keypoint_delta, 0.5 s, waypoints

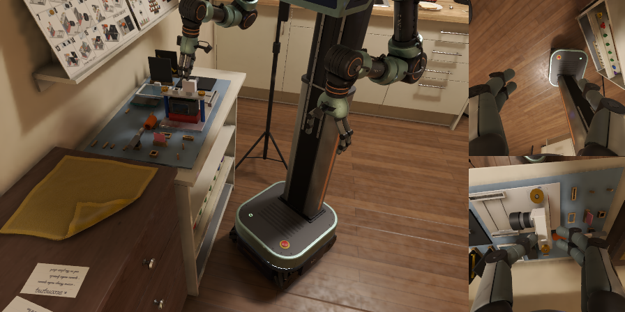R -164 554 1160, -15 99 1, -24 -3 -97, 28, tips 0 -23 145, 12 22 146, -12 23 146. L 278 567 782, 0 100 0, -65 0 76, 100, tips 0 60 146, 12 -58 147, -12 -58 147. Base. Camera 789, 2 63 77, 100 -2 0

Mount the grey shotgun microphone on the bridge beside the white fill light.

R425528432533505484470497518t500499500i500500500m500501500 L500500499503501496497501503t500499500i500500500m500500500 B500500500
